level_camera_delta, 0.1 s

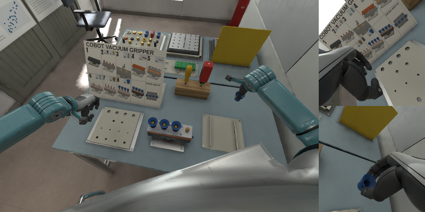R 384 533 425, 1 100 1, 66 -1 75, 30, tips 15 23 124, 23 69 126, 6 68 125. L -280 535 324, 0 100 0, -18 0 -98, 14, tips 17 -26 106, 17 -68 108, 6 -44 74. Base. Head -17 56. Camera 673, 0 83 56, 100 0 0

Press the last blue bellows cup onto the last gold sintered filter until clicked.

R449492482500496501485t505541483i497476492m499481492 L500500500t500500500i500500499m500500500 B500500500 E501500
